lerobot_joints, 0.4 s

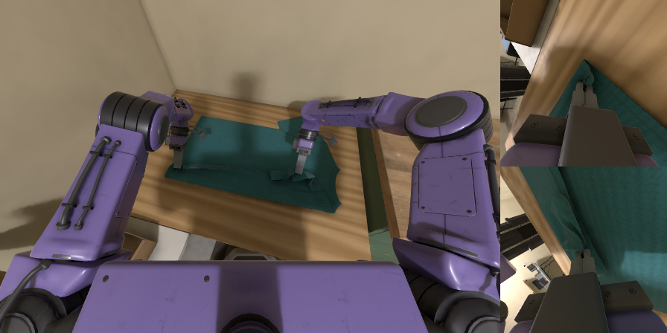R joints 111 22 33 76 8 -103 -15, 452 -189 51, -64 16 -75, 68 -34 -65, 4. L joints 109 -9 -16 63 40 -106 125, 487 295 35, -64 17 -75, 77 20 -60, 5. Torso joints 705. Base. Head 0 58. Camera 119 0 607, 53 0 -85, 0 -100 0
{"right_j1.pos": 111.5, "right_j2.pos": 22.1, "right_j3.pos": 32.5, "right_j4.pos": 76.5, "right_j5.pos": 8.3, "right_j6.pos": -102.7, "right_j7.pos": -14.9, "right_grip.pos": 4, "left_j1.pos": 109.2, "left_j2.pos": -9.2, "left_j3.pos": -16.4, "left_j4.pos": 63.0, "left_j5.pos": 39.6, "left_j6.pos": -105.8, "left_j7.pos": 125.4, "left_grip.pos": 5, "t1.pos": 705.3, "forward.pos": 0.0, "left.pos": 0.0, "turn_left.pos": 0.0, "pan.pos": 0.1, "tilt.pos": 57.9}

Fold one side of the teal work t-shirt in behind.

{"right_j1.pos": 103.5, "right_j2.pos": 19.1, "right_j3.pos": 32.8, "right_j4.pos": 66.4, "right_j5.pos": 15.8, "right_j6.pos": -111.6, "right_j7.pos": -13.6, "right_grip.pos": 7, "left_j1.pos": 101.6, "left_j2.pos": -7.2, "left_j3.pos": -15.9, "left_j4.pos": 52.0, "left_j5.pos": 44.3, "left_j6.pos": -119.3, "left_j7.pos": 136.6, "left_grip.pos": 7, "t1.pos": 705.4, "forward.pos": 0.2, "left.pos": 0.0, "turn_left.pos": 0.0, "pan.pos": 0.1, "tilt.pos": 57.9}
